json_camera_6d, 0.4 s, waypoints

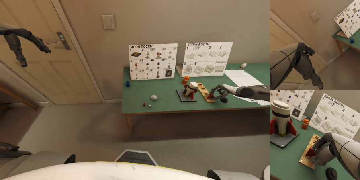R 594 44 683, -18 59 79, -4 -81 59, 17, tips 16 34 135, 25 67 135, 7 67 136, -11 44 71. L -441 -152 405, 0 65 76, -9 75 -65, 104, tips 9 10 133, 25 -112 135, 7 -113 135, -11 -113 131. Base. Camera 591, 0 -65 -76
{"right": {"position": [0.594, 0.044, 0.683], "rotation": [-0.982, -0.073, -0.172, -0.043, -0.806, 0.591], "gripper": 0.017, "thumb": [0.016, 0.034, 0.135], "index": [0.025, 0.067, 0.135], "middle": [0.007, 0.067, 0.136], "ring": [-0.011, 0.044, 0.071]}, "left": {"position": [-0.441, -0.152, 0.405], "rotation": [0.996, 0.066, -0.058, -0.088, 0.754, -0.651], "gripper": 0.104, "thumb": [0.009, 0.010, 0.133], "index": [0.025, -0.112, 0.135], "middle": [0.007, -0.113, 0.135], "ring": [-0.011, -0.113, 0.131]}, "base": [0.000, 0.000, 0.000]}

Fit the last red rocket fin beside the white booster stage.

{"right": {"position": [0.594, 0.047, 0.685], "rotation": [-0.983, -0.072, -0.168, -0.042, -0.805, 0.592], "gripper": 0.016, "thumb": [0.016, 0.036, 0.135], "index": [0.025, 0.068, 0.136], "middle": [0.007, 0.066, 0.136], "ring": [-0.011, 0.044, 0.072]}, "left": {"position": [-0.442, -0.152, 0.405], "rotation": [0.996, 0.066, -0.059, -0.088, 0.755, -0.650], "gripper": 0.104, "thumb": [0.009, 0.010, 0.133], "index": [0.025, -0.112, 0.135], "middle": [0.007, -0.113, 0.135], "ring": [-0.011, -0.113, 0.131]}, "base": [0.000, 0.000, 0.000]}
